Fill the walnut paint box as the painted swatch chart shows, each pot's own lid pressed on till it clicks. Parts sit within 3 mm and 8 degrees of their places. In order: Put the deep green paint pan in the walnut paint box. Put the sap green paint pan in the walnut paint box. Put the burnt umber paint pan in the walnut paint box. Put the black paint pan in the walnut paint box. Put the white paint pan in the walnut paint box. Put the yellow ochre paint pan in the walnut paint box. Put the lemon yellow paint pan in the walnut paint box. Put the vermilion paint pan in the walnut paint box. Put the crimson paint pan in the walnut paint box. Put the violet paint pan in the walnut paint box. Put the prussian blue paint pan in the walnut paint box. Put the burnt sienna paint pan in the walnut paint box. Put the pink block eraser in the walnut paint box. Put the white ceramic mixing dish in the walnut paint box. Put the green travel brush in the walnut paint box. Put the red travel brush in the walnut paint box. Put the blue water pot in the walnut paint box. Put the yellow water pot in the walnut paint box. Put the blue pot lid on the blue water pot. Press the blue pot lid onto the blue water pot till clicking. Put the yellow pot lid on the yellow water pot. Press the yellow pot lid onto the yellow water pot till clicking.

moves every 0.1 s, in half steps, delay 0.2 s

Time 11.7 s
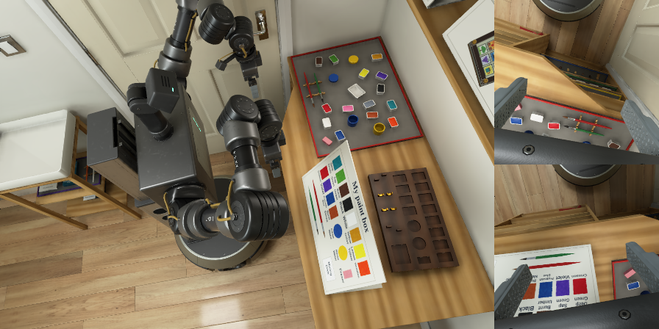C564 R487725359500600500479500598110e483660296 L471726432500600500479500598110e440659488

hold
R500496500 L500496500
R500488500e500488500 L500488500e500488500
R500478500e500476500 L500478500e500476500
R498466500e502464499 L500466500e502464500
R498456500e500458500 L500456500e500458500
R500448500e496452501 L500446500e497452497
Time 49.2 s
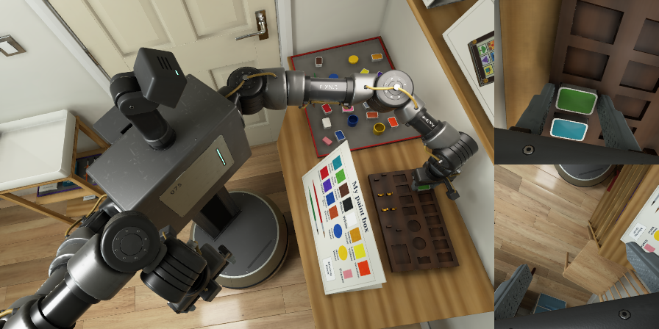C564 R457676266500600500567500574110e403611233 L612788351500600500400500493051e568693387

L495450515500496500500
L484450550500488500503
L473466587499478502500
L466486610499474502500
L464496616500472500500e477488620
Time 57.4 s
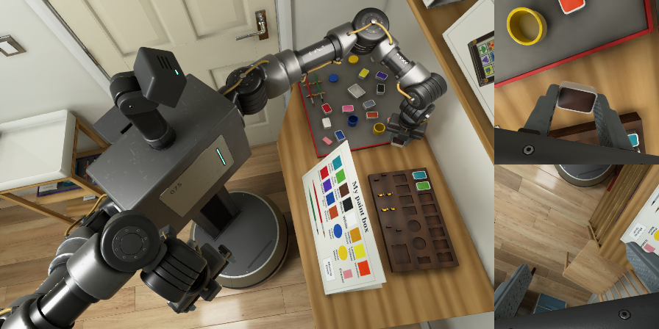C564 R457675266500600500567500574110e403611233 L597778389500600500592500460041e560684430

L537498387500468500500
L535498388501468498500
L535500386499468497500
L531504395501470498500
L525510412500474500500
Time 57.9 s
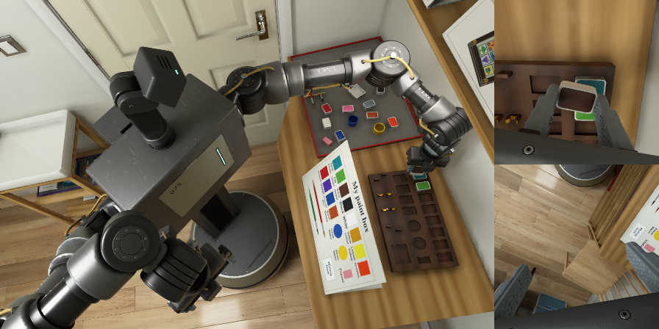C564 R457676266500600500567500574110e403611233 L607778360499600500599501488041e568687401

L516524445500484500500
L507534481
L502528501
hold
hold
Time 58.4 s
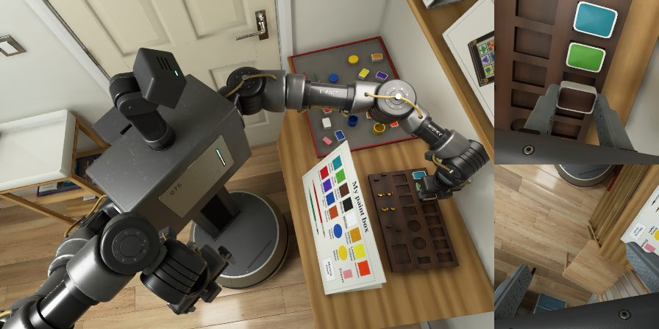C564 R457676265500600500567500574110e403611233 L612782341499600500600501507041e568692377

hold
L499498497
hold
hold
L500498500
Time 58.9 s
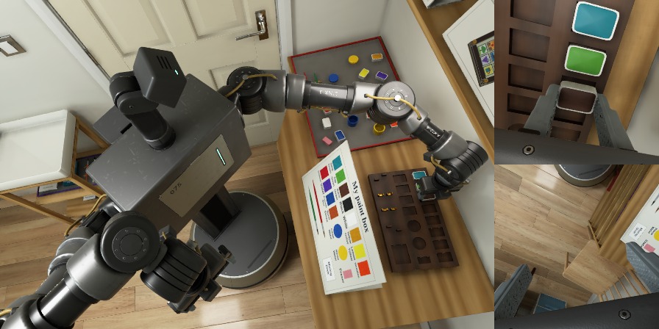C564 R457676266500600500567500574110e403611233 L612784342500600500600500506041e568693377

hold
hold
hold
L499510502
L498518504
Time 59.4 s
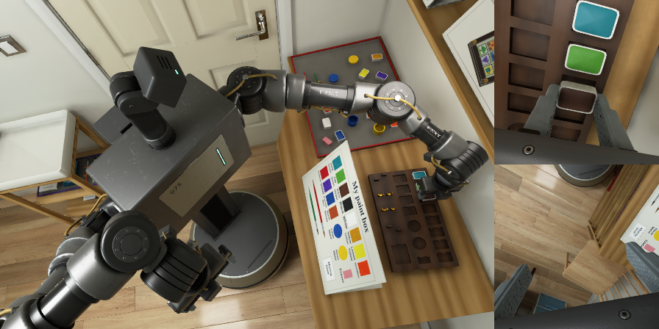C564 R457676266500600500567500574110e403611233 L612783342500600500600500506041e568693377

L498524504
L500520500
L500514500
hold
hold
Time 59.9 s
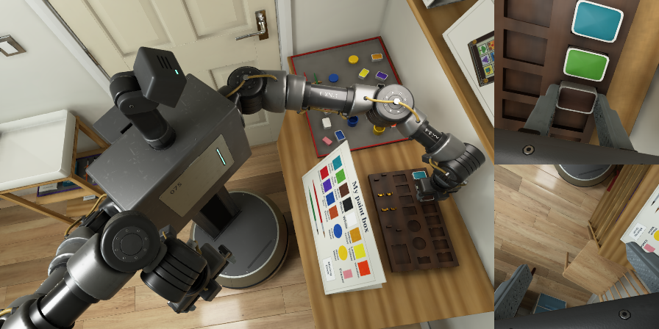C564 R457676266500600500567500574110e403611233 L612787342500600500600500506041e567696376

hold
L498502499500498500510
hold
L498502499500500500500
L500500500
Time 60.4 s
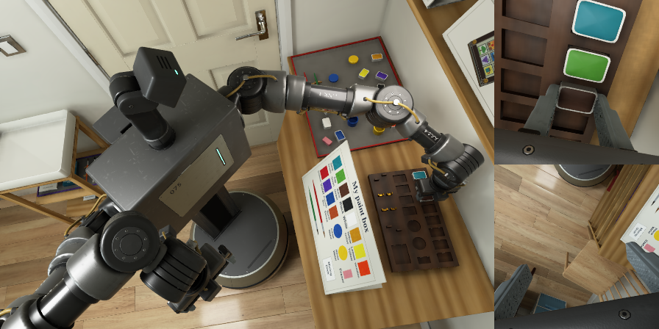C564 R457676266500600500567500574110e403611233 L612788342500600500600500507044e567696376

L500494500
L498470504500498500500e506474514
L496448513500496500500
L483448549500484500503
L469466583500474500500e508468615
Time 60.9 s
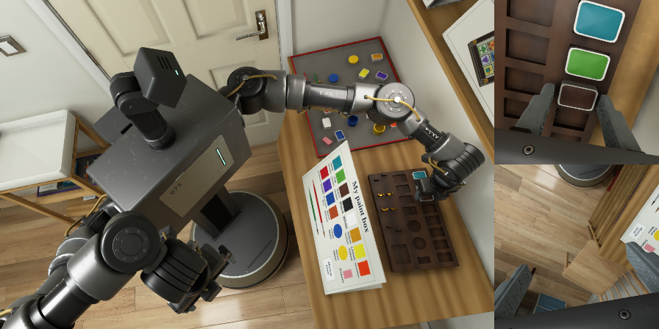C564 R457676266500600500567500574110e403611233 L612785342500600500600500508051e567694377

L461484608500466500500e496474636
L461496612500464500500e486486629
L464502616499462502500e480498624
L465500612499462502500e476500613
L470498612502462501500e467494604
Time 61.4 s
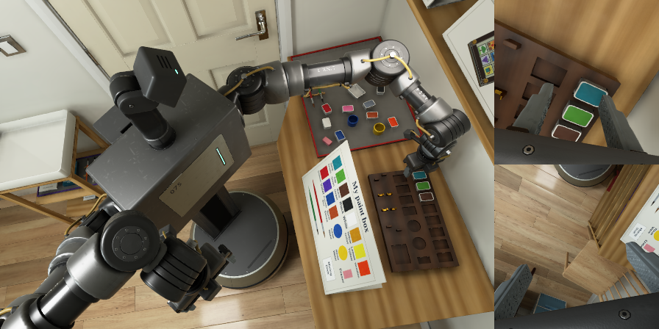C564 R457676266500600500567500574110e403611233 L604779365501600500595499533054e568687405

L473498616502462501500
L476500617500464500500
L478502618499464502500
L482500614499464502500
L484500615500462500500
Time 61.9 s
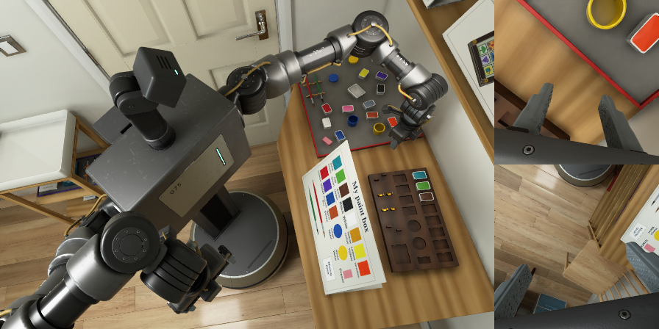C564 R457676266500600500567500574110e403611233 L597779395501600500579500562054e559686432

L487500618500462500500
L490500617500462500500
L494498617500464500500
L497500616502464501500
L501500616502464501500
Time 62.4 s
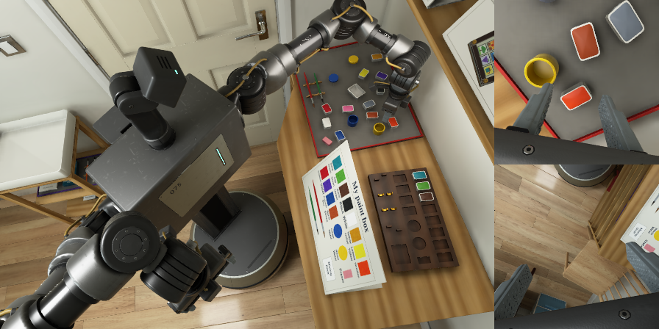C564 R457676266500600500567500574110e403611233 L594779425500600499554501584054e547685451

L504500615501464498500
L505498609501466498500
L505502596500470500500
L504514560502482501500
L504526529503492499500
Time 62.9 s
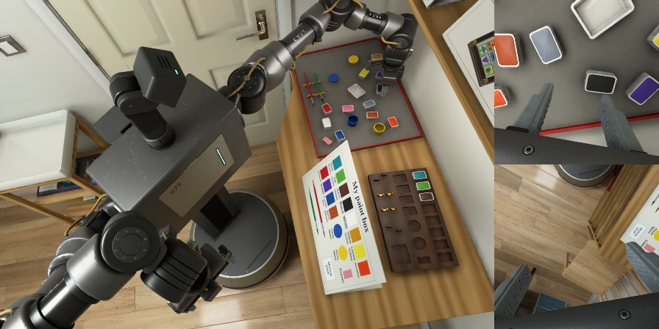C564 R457676266500600500567500574110e403611233 L594779454500600499525501597054e539684459

L502520505
L500508500
L498500499500500500500
hold
L500502500
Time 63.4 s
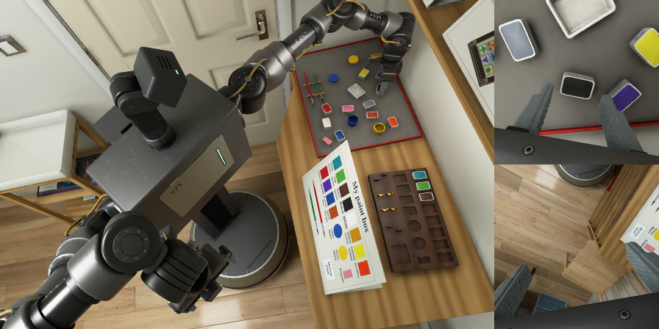C564 R457676266500600500567500574110e403611233 L595783459500600500519500598054e540684459

L501518498
L501534498
L500538500
L500532500
L499518502
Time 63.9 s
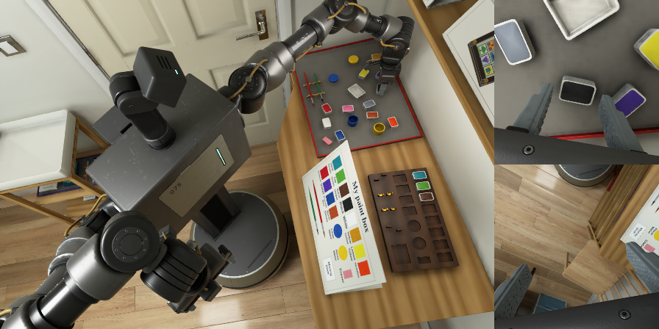C564 R457676266500600500567500574110e403611233 L595787459500600500520500598054e541685457

hold
L500500500
L501498498498498499494
hold
L500500500500500500500
L500500500500502500494
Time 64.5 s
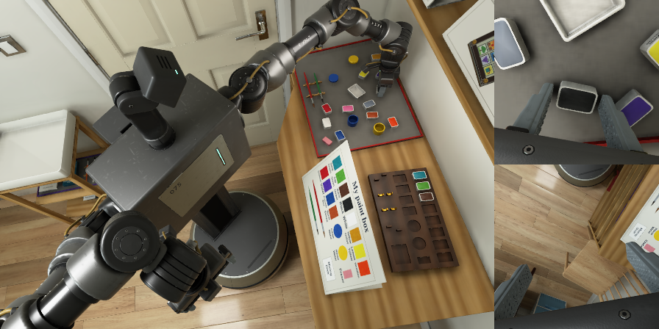C564 R457676266500600500567500574110e403611233 L595791459500600500519500598054e543687456

hold
L500500500500500500494
hold
L498500499500500500494
hold
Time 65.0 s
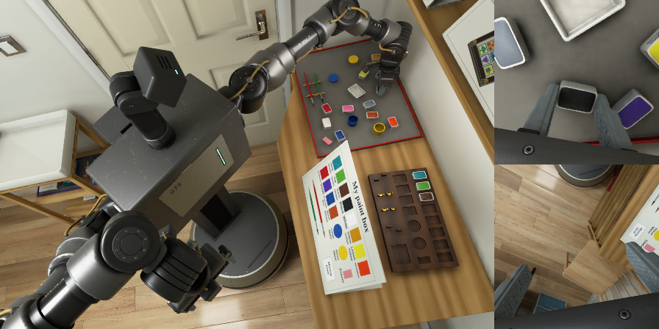C564 R457676266500600500567500574110e403611233 L595791460500600500519500598041e543687456

hold
hold
L501472498
L499444488500502500500
L497434456500512500500
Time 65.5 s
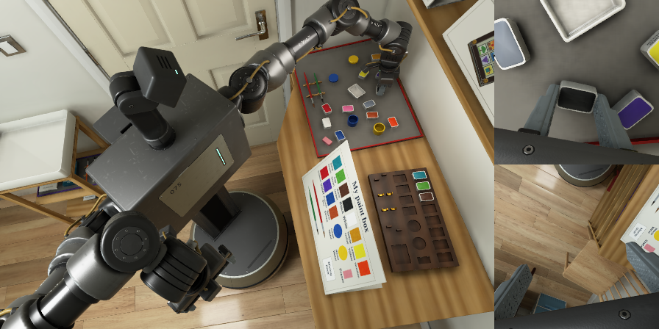C564 R457676266500600500567500574110e403611233 L595790459500600500519500598041e542687456

L494444421500522500500
L494466397502530501500
L496486385501532503500
L500500377499534502500
L502502381500534500500
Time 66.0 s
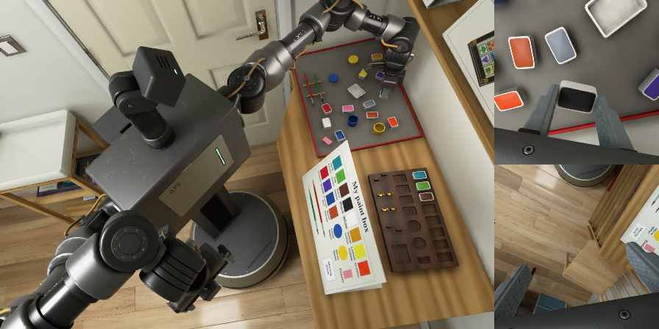C564 R457676266500600500567500574110e403611233 L594777443501600500535499594041e540683459

L503500384500534500500
L504498382499536502500
L507500381497534501500e548504439
L511500381498534499500e548500432
L516500381500534500500
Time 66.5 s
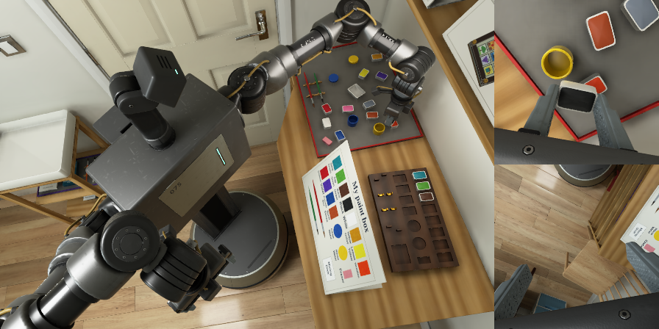C564 R457676266500600500567500574110e403611233 L594777412500600500562500578041e549686448

L515500383500536500500
L518498382500536500500
L520500385500534500500
L524500383500534500500
L525500385498534499500e532498393
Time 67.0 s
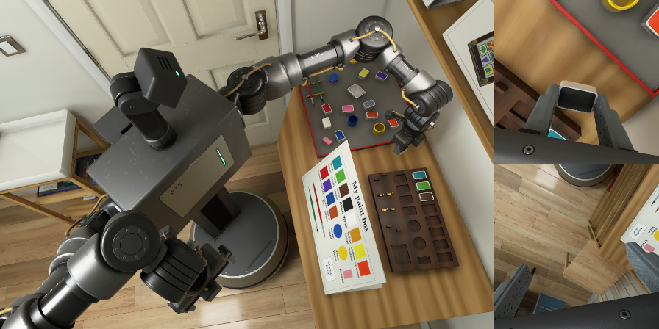C564 R457676266500600500567500574110e403611233 L598778382500600500583500556041e561687428

L528500387498534499500e527486384
L532498384498534499500
L535498386501534498500
L535500390501532498500
L535504397501530498500
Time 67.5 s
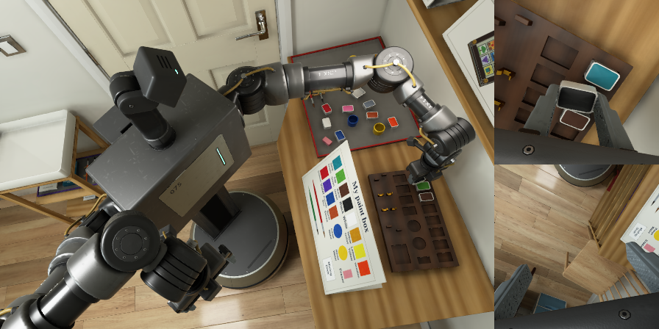C564 R457676266500600500567500574110e403611233 L606778352499600499596501528041e569686398

L530512415500526500500
L519524447500516500500
L510534480499506497500
L503528499
hold
